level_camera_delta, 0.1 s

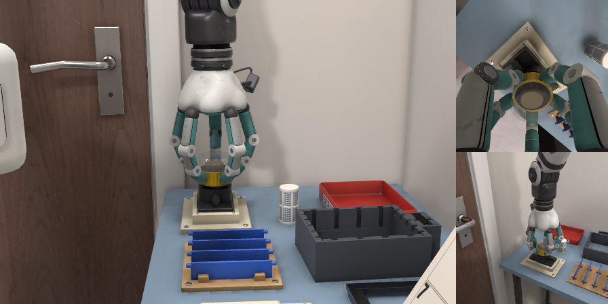R -24 232 829, 0 100 0, -3 0 -100, 46, tips 0 -30 146, 30 -10 146, 18 26 146, -18 25 146, -28 -9 146. Camera 307, 0 24 97, 100 1 0

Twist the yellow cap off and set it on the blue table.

R499500499500447500485t500527485i464512477m478469477r521472478l534510478
